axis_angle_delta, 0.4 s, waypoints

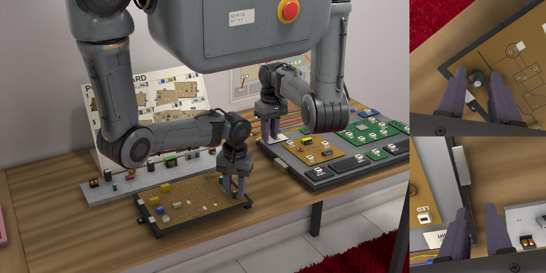R 330 -319 93, 0 0 -100, 0 100 0, 22. L 184 -108 37, 0 -1 -100, 72 70 0, 29. Base. Camera -787 451 840, 79 -38 -49, -45 -89 -2

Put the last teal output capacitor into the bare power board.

right position: 0.0 0.0 0.0
left position: 0.0 0.0 0.8; gripper: 2.9
base: 0.0 0.0 0.0
